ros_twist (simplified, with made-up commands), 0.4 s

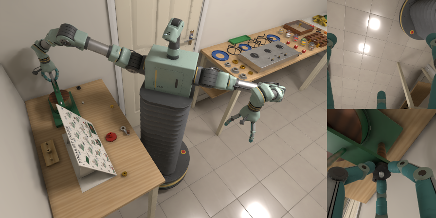R 109 -772 181, 0 0 -100, -70 -71 0, 25, tips 0 -20 146, 18 10 146, -18 11 146. L 241 440 286, 1 0 -100, 0 -100 0, 142, tips 0 82 147, 71 -41 147, -71 -41 147. Base. Camera 994 133 1113, -67 -11 -73, -23 97 7

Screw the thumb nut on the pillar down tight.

right_twist: {linear: {x: 0.001, y: 0.000, z: 0.000}, angular: {x: 0.01, y: 0.01, z: -1.19}}
right_gripper: {position: 0.010}
right_thumb: {thumb_x: 0.000, thumb_y: 0.000, thumb_z: 0.000}
right_index: {index_x: 0.000, index_y: 0.000, index_z: 0.000}
right_middle: {middle_x: 0.000, middle_y: 0.000, middle_z: 0.000}
left_twist: {linear: {x: 0.000, y: 0.000, z: 0.000}, angular: {x: 0.00, y: 0.00, z: 0.00}}
left_gripper: {position: 0.142}
left_thumb: {thumb_x: 0.000, thumb_y: 0.000, thumb_z: 0.000}
left_index: {index_x: 0.000, index_y: 0.000, index_z: 0.000}
left_middle: {middle_x: 0.000, middle_y: 0.000, middle_z: 0.000}
cmd_vel: {linear: {x: 0.000, y: 0.000}, angular: {z: 0.000}}
